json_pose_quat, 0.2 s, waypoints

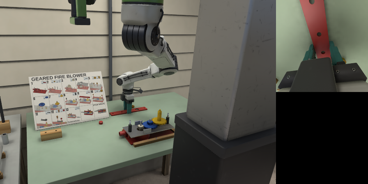R 835 -175 13, 0 0 -100, 100 2 0, 42. Base. Camera -366 351 609, 84 -42 -33, -43 -90 4
{"arm": {"position": [0.835, -0.175, 0.013], "rotation": [0.000, -0.701, -0.714, -0.001], "gripper": 0.042}, "base": [0.000, 0.000, 0.000]}

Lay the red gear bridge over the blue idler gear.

{"arm": {"position": [0.835, -0.175, 0.073], "rotation": [0.000, -0.706, -0.708, 0.000], "gripper": 0.030}}
